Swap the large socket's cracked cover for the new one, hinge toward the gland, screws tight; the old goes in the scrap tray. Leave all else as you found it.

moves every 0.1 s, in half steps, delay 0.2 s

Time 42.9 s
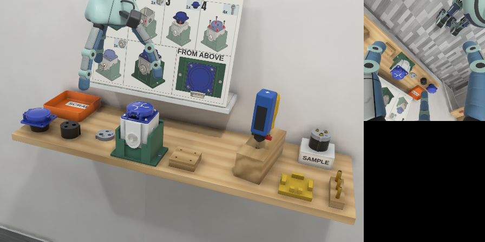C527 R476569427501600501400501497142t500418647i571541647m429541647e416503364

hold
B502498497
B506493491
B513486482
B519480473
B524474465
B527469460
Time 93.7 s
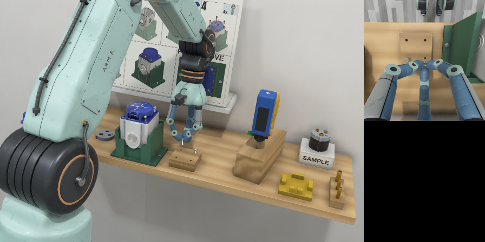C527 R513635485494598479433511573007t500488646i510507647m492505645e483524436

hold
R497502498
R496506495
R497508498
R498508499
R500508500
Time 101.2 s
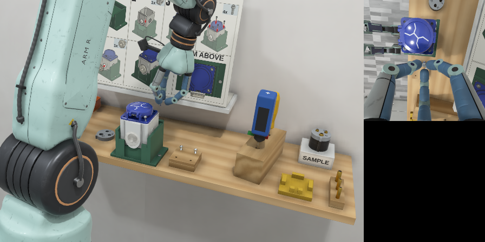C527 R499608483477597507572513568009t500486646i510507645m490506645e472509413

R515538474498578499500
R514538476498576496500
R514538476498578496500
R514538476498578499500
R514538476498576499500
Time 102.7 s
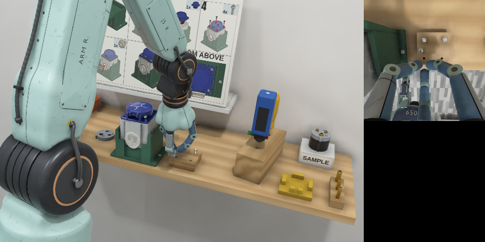C527 R508635470506598521568511427008t500488646i510506646m490506646e472508411

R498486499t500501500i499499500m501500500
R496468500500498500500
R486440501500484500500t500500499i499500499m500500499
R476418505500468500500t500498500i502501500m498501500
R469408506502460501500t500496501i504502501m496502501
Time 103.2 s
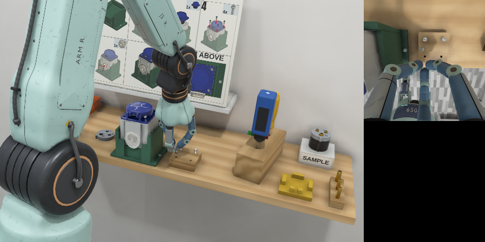C527 R507630470506598521569511429006t500488646i509505646m491505646e470507409

R465410505502458501500i504502501
R458422509502450501500
R453444510502442501500
R451472509502436501500
R452498507502438501500
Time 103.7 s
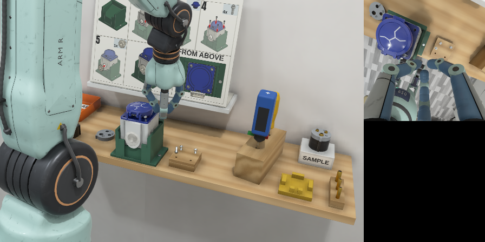C527 R497608471497597523592512462014t500485647i513507647m487507646e461503394

R469520506502462501500
R487530502
R497520501499498502500
R500508500
hold
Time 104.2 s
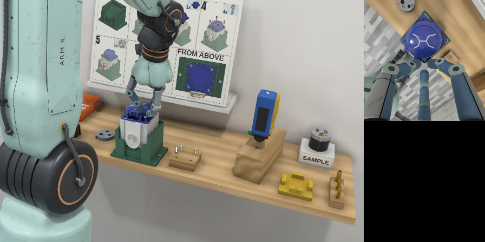C527 R489610473489597522599512497014t500485647i513508647m487507646e461503394

hold
R499512502
R498524503
R499526502
R500520500
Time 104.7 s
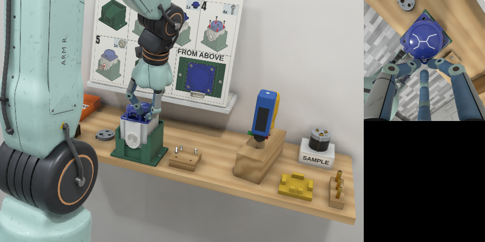C527 R489612473489597521599512497014t500485647i513508647m487507646e462503395

R500512500
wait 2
Rt500501500i499500500
Rt500503499i497498499m503499499
hold
Rt500501499i499499499m501499499
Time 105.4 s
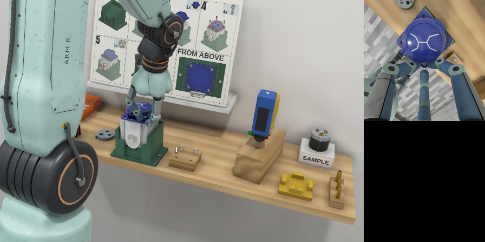C527 R489616473489597521599512497014t500485647i513508647m487507646e463504398

Rt500502499i498499499m501499499
hold
hold
Rt500501500
hold
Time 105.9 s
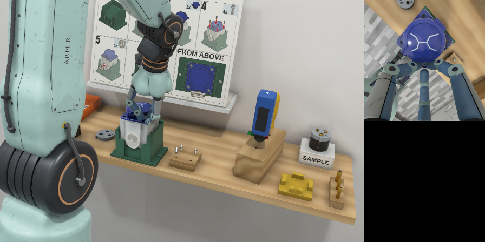C527 R489616473489597521599512497009t500487646i511507646m490506645e463504398

hold
Ri500499500
Rt500500499i501500500
R499500502t500499500
R498500503
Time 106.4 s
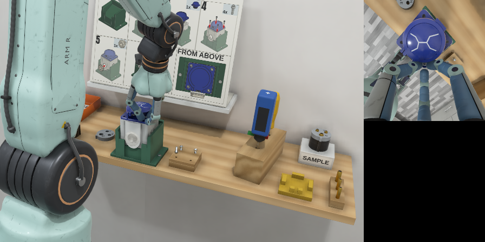C527 R489616473489597521599512497009t500487646i511507646m490506645e463504398

hold
hold
Ri501500500m498501501
Rt500501499i499499499m500500501
hold
